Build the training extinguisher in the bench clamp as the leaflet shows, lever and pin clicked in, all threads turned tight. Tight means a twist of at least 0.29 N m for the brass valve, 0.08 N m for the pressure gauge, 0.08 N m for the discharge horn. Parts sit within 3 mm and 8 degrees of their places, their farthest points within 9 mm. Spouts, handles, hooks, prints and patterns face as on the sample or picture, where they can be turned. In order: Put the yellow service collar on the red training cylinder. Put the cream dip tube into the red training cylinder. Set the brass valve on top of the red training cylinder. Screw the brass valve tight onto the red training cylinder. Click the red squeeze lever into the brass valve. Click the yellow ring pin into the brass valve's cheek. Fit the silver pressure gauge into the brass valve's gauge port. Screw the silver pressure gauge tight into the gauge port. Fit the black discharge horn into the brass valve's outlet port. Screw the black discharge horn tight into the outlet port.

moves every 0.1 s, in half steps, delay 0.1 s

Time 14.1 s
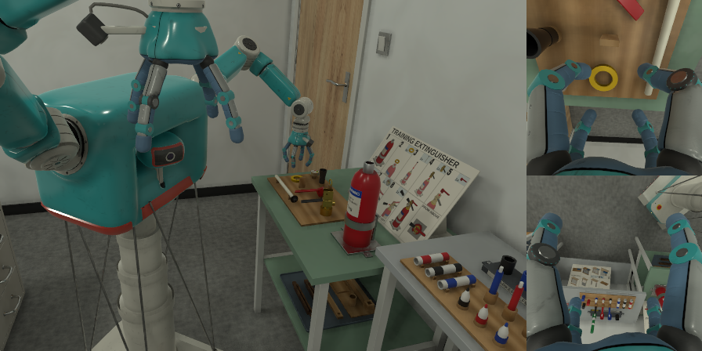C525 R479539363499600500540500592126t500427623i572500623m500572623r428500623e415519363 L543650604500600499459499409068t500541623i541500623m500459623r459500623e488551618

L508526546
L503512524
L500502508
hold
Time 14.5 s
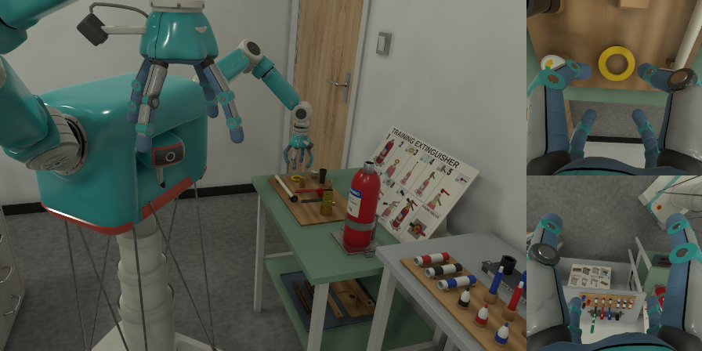C525 R479539363499600500540500592126t500427623i572500623m500572623r428500623e415519363 L545654610500600499459499409068t500541623i541500623m500459623r459500623e490553618

hold
hold
hold
L498496500
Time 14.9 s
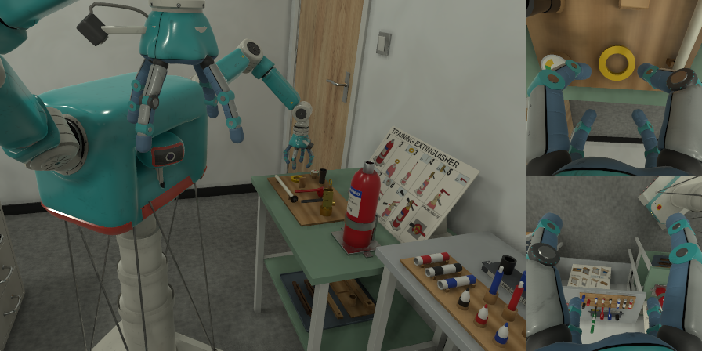C525 R479539363499600500540500592126t500427623i572500623m500572623r428500623e415519363 L545654610500600500459500409068t500541623i541500623m500459623r459500623e490553618

hold
L500496500
hold
hold
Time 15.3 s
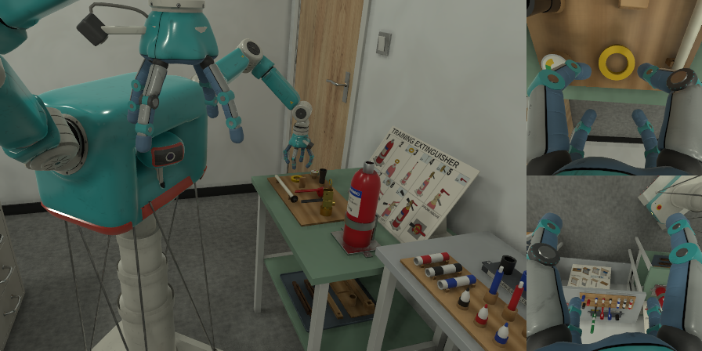C525 R479539363499600500540500592126t500427623i572500623m500572623r428500623e415519363 L545653610500600500459500409068t500541623i541500623m500459623r459500623e490553618

L500506494500504500500
L500518490502506500500
L499536484502508500500
L501548482500510500500
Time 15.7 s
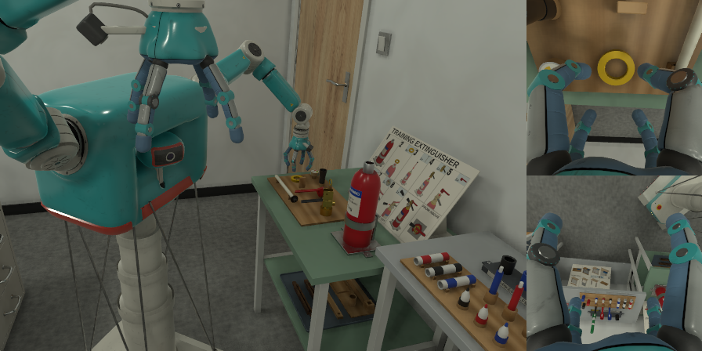C525 R479539363499600500540500592126t500427623i572500623m500572623r428500623e415519363 L545658608500600500455500411068t500541623i541500623m500459623r459500623e492555617

L499546488500508500500
L500536496
L498526500
L498516500
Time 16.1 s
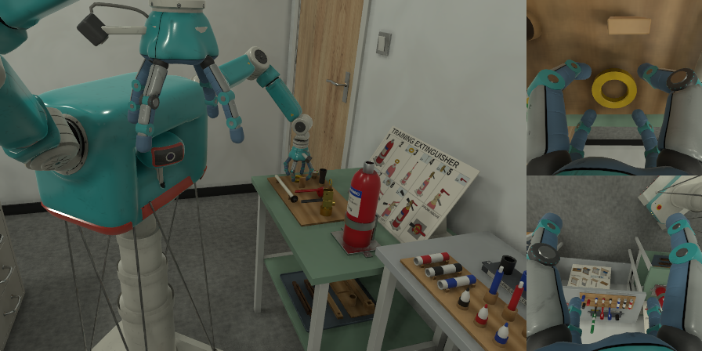C525 R479539363499600500540500592126t500427623i572500623m500572623r428500623e415519363 L545667606500600501452500412068t500541623i541500623m500459623r459500623e497559616

L500506500
L500500500
hold
hold
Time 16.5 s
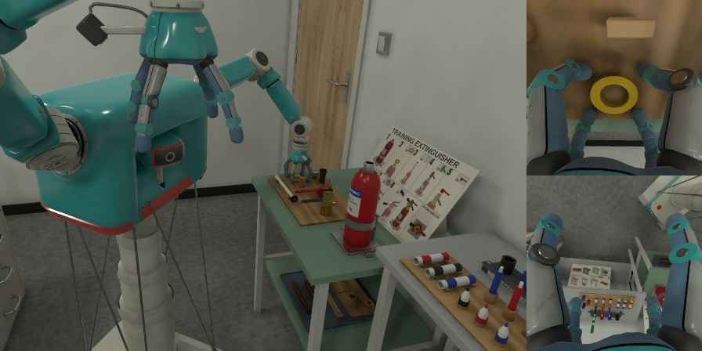C525 R479539363499600500540500592126t500427623i572500623m500572623r428500623e415519363 L545667606500600500452500412068t500541623i540500623m500459623r459500623e497560616

L498500502t500495500i495500500m500505500r505500500
L498502502
Lt500495500m500505500r505500500
Lt500495500m500505500r505500500
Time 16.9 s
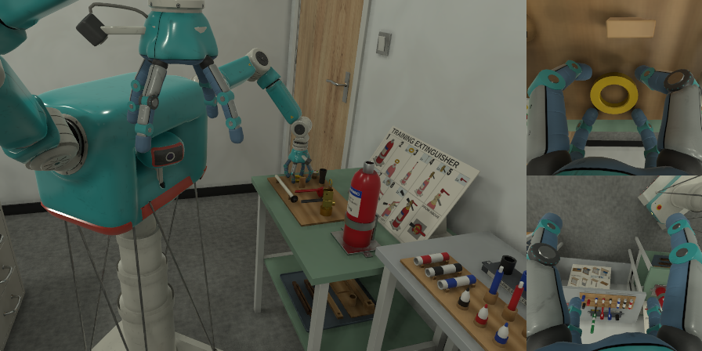C525 R479539363499600500540500592126t500427623i572500623m500572623r428500623e415519363 L545667606500600500452500412060t500537623i539500623m500463623r461500623e497560616

Lt500495500i495500500m500505500r505500500
Lt500495500i499500500m500505500r505500500
Lt500495500m500505500r506500500
L498500502t500495500m500506500
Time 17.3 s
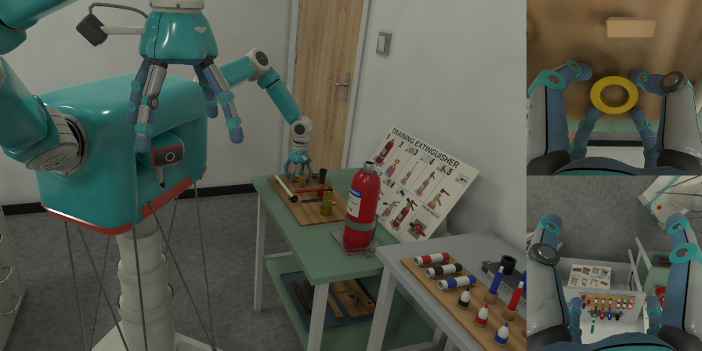C525 R479539363499600500540500592126t500427623i572500623m500572623r428500623e415519363 L545667606500600500452500412050t500531623i540500623m500468624r463500624e497560616

L500486502t500500499i499500500m500501500
L500468500t500501499r506500499
L500438498r506500499
L502416492500502500500i501500500r506500500
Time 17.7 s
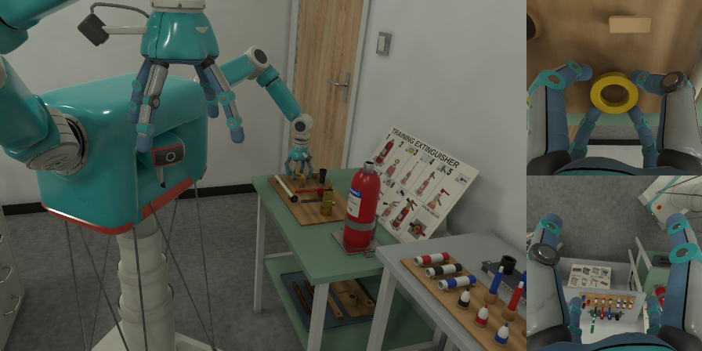C525 R479539363499600500540500592126t500427623i572500623m500572623r428500623e415519363 L545661606500600501452500412051t500532623i539500623m500468624r468500623e494556617

L509408474t500501500
L518412453500502500500r505500500
L527426433500504500500r505500500
L530440420500506500500r505500500
